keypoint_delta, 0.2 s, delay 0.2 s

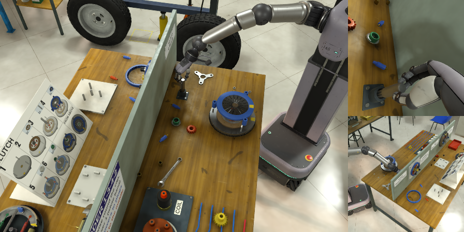R 40 1133 1143, 1 100 1, -85 1 -53, 15, tips 13 24 104, 20 52 105, 5 50 105, -8 34 50. Base. Camera 1244, 0 78 63, 100 0 0

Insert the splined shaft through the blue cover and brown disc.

R500456500488500492512499507t501512497i499494498m500495498r500501498 B500500500
